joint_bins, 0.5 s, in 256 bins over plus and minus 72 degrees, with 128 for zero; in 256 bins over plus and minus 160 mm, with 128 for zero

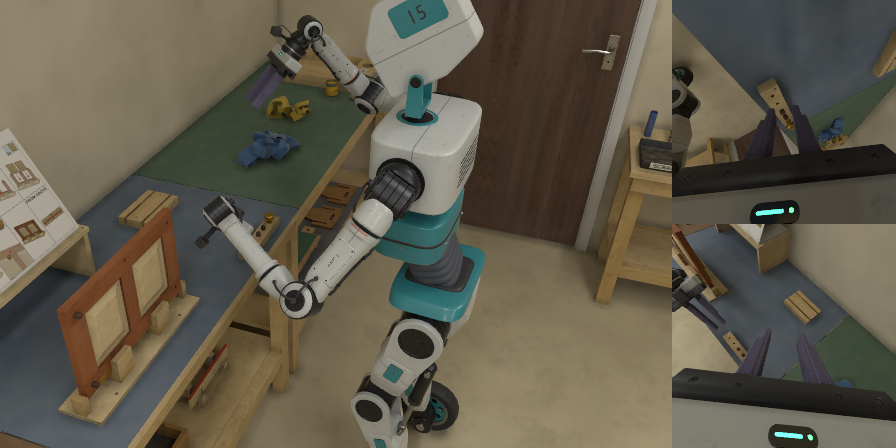R joints 74 27 -29 91 -111 99 -1, 596 -130 380, 47 48 -74, 72 -70 1, 44. L joints 28 29 -16 99 -110 87 106, 507 135 99, 20 -65 -73, 95 -7 32, 28. Torso joints 380. Base. Camera -330 1467 1194, 32 -77 -56, -92 -40 2

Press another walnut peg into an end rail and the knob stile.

128 128 128 128 128 128 128 87 141 112 115 111 123 134 159 55 128 128 128 128
